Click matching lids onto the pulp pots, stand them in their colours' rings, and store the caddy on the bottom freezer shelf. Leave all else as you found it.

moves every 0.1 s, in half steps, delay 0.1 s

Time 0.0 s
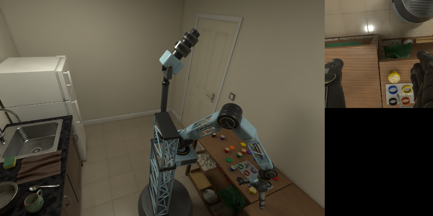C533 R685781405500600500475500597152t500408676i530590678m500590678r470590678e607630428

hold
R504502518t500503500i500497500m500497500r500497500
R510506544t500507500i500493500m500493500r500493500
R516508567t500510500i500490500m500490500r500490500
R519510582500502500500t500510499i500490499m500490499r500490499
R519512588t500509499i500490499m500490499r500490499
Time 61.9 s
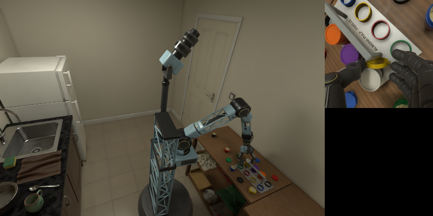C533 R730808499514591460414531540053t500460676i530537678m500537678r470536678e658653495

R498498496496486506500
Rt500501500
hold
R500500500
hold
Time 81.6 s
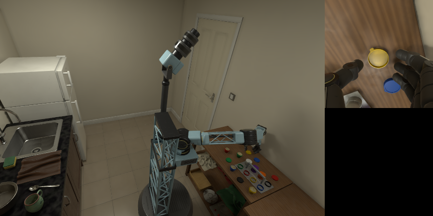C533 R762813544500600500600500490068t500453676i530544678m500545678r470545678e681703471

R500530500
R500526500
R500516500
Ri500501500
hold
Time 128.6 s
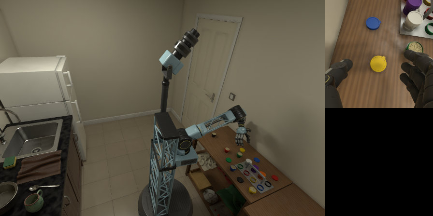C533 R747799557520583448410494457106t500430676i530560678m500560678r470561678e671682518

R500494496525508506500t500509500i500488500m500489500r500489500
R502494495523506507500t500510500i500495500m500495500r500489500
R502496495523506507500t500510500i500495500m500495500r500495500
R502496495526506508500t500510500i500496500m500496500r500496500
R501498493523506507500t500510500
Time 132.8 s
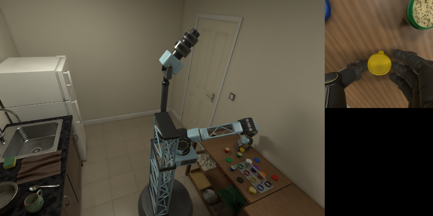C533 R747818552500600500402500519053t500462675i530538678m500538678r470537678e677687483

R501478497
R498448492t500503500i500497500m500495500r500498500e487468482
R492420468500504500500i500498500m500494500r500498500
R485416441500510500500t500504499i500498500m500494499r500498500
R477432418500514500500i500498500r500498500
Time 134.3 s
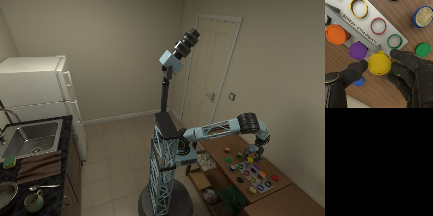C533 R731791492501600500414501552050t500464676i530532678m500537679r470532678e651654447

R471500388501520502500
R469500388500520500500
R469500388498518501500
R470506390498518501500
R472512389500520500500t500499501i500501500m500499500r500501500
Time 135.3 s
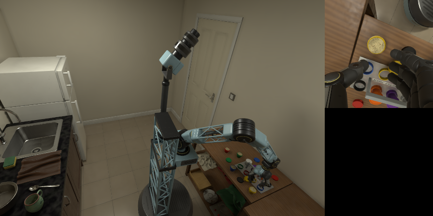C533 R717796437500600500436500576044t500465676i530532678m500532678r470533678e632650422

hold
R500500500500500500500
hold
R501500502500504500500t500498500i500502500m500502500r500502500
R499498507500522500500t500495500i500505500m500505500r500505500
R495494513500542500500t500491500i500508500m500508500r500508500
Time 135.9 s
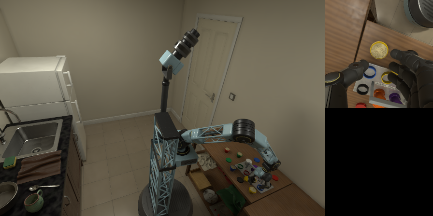C533 R716796435500600500437500578044t500465676i530533678m500533678r470533678e631650421

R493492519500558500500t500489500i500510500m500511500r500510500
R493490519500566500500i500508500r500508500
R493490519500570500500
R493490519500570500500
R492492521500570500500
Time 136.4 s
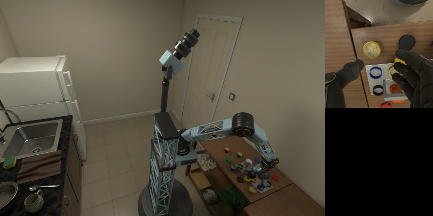C533 R715794439500600500484500599067t500454676i530544678m500544678r470544678e632644431

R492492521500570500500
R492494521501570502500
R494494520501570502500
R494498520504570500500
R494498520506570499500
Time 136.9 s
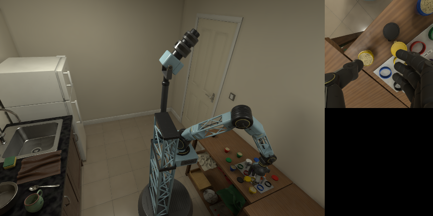C533 R713792444500600500547500588068t500453676i530544678m500545678r470545678e634639443

R492498519509568500500e498490514
R494500520509568500500e498492514
R493502519509570500500e500492518
R492502521509570500500e499490522
R494502520508570498500e499490522
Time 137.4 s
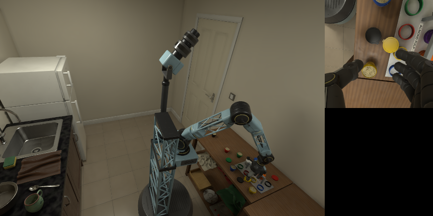C533 R711792450502600506591495542068t500453676i530544678m500545678r470545678e634636449

R496506520508568498500
R496508520508568498500
R496510520509568496500
R496512520510568489500
R495514518509566482500
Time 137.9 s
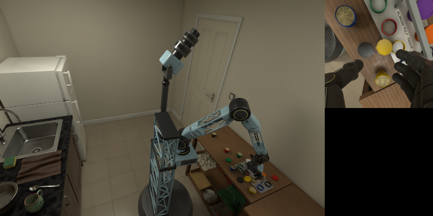C533 R710794455510599510597493479068t500453676i530544678m500545678r470545678e634634455

R494516516508566479500
R497518517509566478500
R498520519510566480500
R499520516508564481500
R499518516508556483500
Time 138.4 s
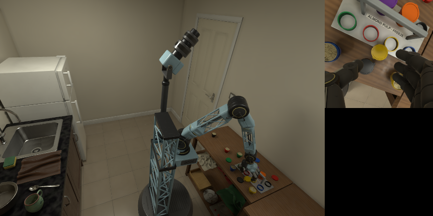C533 R710799460532594506564482426068t500453676i530545678m500545678r470545678e632632458

R500514513505542487500
R500508504503524492500
hold
hold
hold
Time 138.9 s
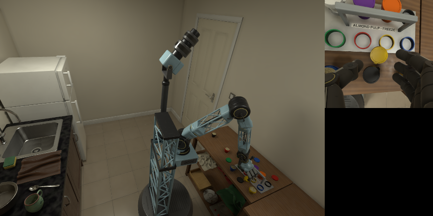C533 R710802462542591497535481408068t500453676i530545678m500545678r470545678e634633459

R501500502
hold
R501500502
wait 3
R508518498497498499500
R514536498496496500500
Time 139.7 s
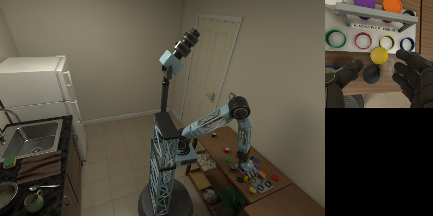C533 R710802462542591497536481409068t500453676i530545678m500545678r470545678e634633459

R518546496496494500500
R515540495496494500500
R514532496
R513528498
R511524499
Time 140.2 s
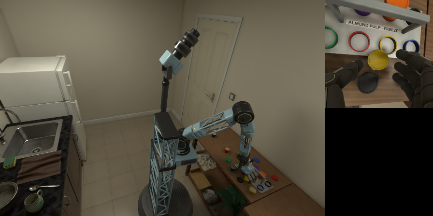C533 R714811461542591496539478411068t500453676i530545678m500545678r470545678e643641457

R510520498
R506512499
hold
R500504500
Rt500499500
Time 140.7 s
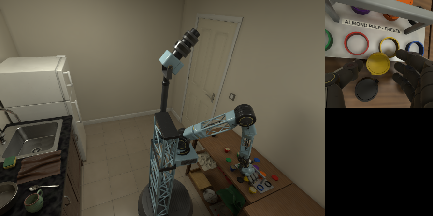C533 R716815461542591496539478411068t500454676i530545678m500545678r470545678e646645455

Rt500502500i500498500m500498500r500498500
Rt500505500i500495500m500495500r500495500
R500502500t500509500i500492500m500491500r500492500
Rt500510500i500490500m500490500r500490500
Rt500503500i500499500m500499500r500499500
Rt500505499i500497500m500498500r500497500
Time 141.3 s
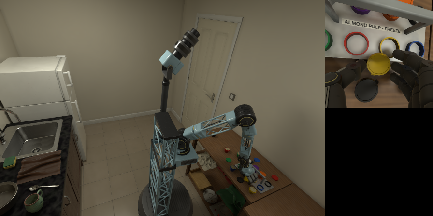C533 R716815461542591496539478411052t500461676i530536678m500537678r470536678e646645455

hold
Rt500505500i500497500m500496500r500497500
Rt500504500
Ri500498500m500495500r500498500
Rt500504499i500498500m500494499r500498500
Ri500498500r500498500
Rt500505499
Ri500499500r500499500
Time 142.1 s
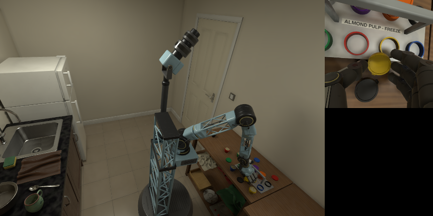C533 R716815461542591496539478411050t500464676i530533678m500537679r470533678e646645455

Rm500494499
hold
hold
R499500498
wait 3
R492486502
R485470501
R483460497501500502500
R488462493502500508500
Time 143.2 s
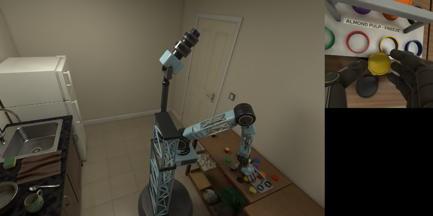C533 R715813461542591496539478411050t500464676i530532678m500537679r470532678e644642456

R492468488502502514500
R498470486502502519500
R500470480501504522500
R500468476502504523500
R500470471502504523500
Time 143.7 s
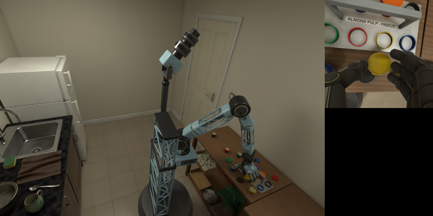C533 R712804457531595497540484410050t500464676i530532678m500537679r470532678e640635470

R498474463501504522500
R498480453501504522500
R496486440500502520500
R496490431501502517500e516518483
R496494427501502517500e518520474
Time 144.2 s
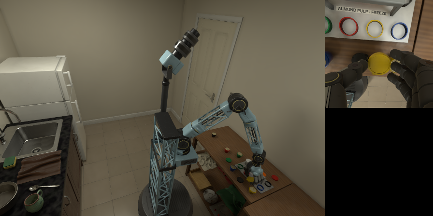C533 R711798447512599499540494408050t500464676i530532678m500537679r470532678e642636480

R495496434501502515500
R497496446502502513500
R499496465
R499498483499502503500
hold
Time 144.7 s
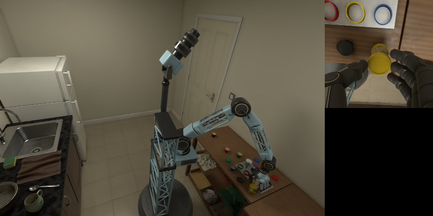C533 R710796432501600500538500408050t500464676i530532678m500537679r470532678e646640474

hold
R503502501
R509516505
R515532508
R515536508
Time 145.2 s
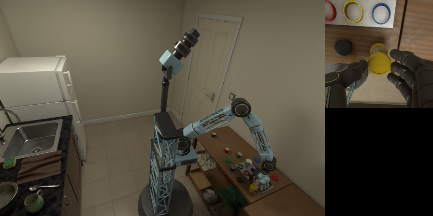C533 R711797431500600500538500407050t500464676i530532678m500537679r470532678e647642475

R509532505
R504528503
R503528501
R502526499
R500520500
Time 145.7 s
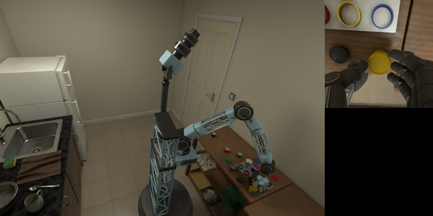C533 R713806432500600500538500407050t500464676i530532678m500537679r470532678e653647474

R498512501
hold
R500508500
hold
Rt500507499i500498500m500491499r500497500
R499508503t500519495i500492498m500485497r500492498
Rt500531490i500485496m500478495r500485496
